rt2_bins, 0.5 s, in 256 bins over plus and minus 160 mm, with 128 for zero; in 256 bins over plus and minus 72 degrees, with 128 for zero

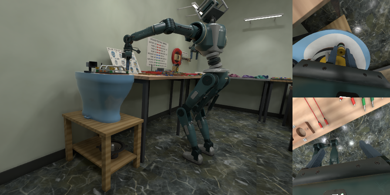R 347 -298 1023, -1 0 -100, 0 -100 0, 110. L 295 715 853, 0 0 -100, -87 50 0, 25. Base. Camera -650 1374 846, 73 -66 -18, -67 -74 5

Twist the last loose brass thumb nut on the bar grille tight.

0 128 128 128 128 128 128 0 128 128 128 128 128 179 162 128 128 128
